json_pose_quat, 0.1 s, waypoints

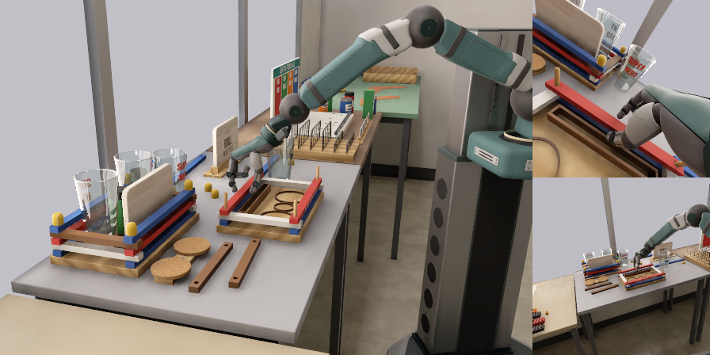R 1 -720 862, 20 -9 -98, -39 -92 1, 19, tips 15 23 125, 15 70 126, 6 45 71. Base. Camera 1246 -832 1312, -94 13 -32, 13 99 1
{"arm": {"position": [0.001, -0.720, 0.862], "rotation": [0.024, 0.975, -0.195, 0.107], "gripper": 0.019, "thumb": [0.015, 0.023, 0.125], "index": [0.015, 0.070, 0.126], "middle": [0.006, 0.045, 0.071]}, "base": [0.000, 0.000, 0.000]}

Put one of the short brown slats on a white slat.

{"arm": {"position": [0.004, -0.721, 0.877], "rotation": [0.020, 0.974, -0.197, 0.107], "gripper": 0.018, "middle": [0.006, 0.044, 0.073]}}
